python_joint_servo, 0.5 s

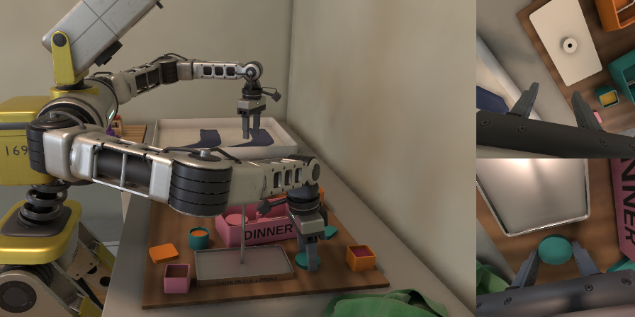R joints 87 39 -100 84 -97 73 -133, 535 -210 806, 14 0 -99, 0 100 0, 53. L joints 104 55 -102 76 -82 91 -20, 511 370 924, 0 0 -100, -66 -76 0, 56. Torso joints 332. Base. Camera 260 -951 1310, 15 93 -34, 99 -15 2
right.servo_j([1.523, 0.685, -1.740, 1.468, -1.693, 1.271, -2.329])
right.gripper.move(0.053)
left.servo_j([1.808, 0.953, -1.784, 1.330, -1.434, 1.583, -0.352])
left.gripper.move(0.056)
torso.move(0.332)
base.move(0.000, 0.000, 0.000)

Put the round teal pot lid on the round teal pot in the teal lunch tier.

right.servo_j([1.638, 0.704, -1.687, 1.567, -1.628, 1.417, -2.213])
right.gripper.move(0.043)
